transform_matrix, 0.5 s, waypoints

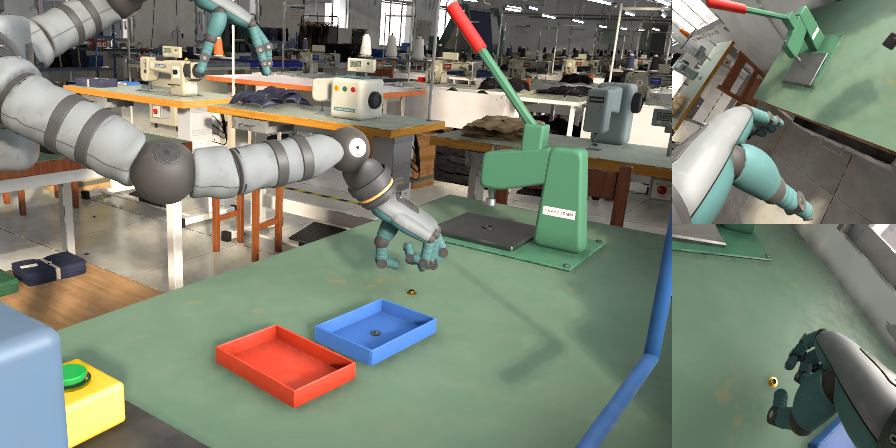R 645 -276 34, 3 11 -99, 94 -34 -1, 15, tips 17 26 106, 17 69 108, 6 44 74, -10 40 66, -21 39 59. L 446 69 316, 0 0 -100, -100 0 0, 96, tips 15 12 123, 21 -106 124, 4 -106 125, -13 -107 122, -28 -104 102. Camera 202 -1131 380, 34 90 -27, 94 -34 4
right matrix: 0.337 0.941 0.031 0.645 0.935 -0.339 0.105 -0.276 0.109 -0.007 -0.994 0.034; gripper: 0.015; thumb: 0.017 0.026 0.106; index: 0.017 0.069 0.108; middle: 0.006 0.044 0.074; ring: -0.010 0.040 0.066; little: -0.021 0.039 0.059
left matrix: 0.000 -1.000 -0.001 0.446 -1.000 0.000 0.002 0.069 -0.002 0.001 -1.000 0.316; gripper: 0.096; thumb: 0.015 0.012 0.123; index: 0.021 -0.106 0.124; middle: 0.004 -0.106 0.125; ring: -0.013 -0.107 0.122; little: -0.028 -0.104 0.102

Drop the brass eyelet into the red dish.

right matrix: 0.341 0.940 0.032 0.653 0.933 -0.342 0.106 -0.278 0.111 -0.006 -0.994 -0.009; thumb: 0.017 0.027 0.107; index: 0.017 0.067 0.108; ring: -0.010 0.040 0.065; little: -0.022 0.039 0.059
left matrix: 0.000 -1.000 -0.001 0.446 -1.000 0.000 0.002 0.070 -0.002 0.001 -1.000 0.316
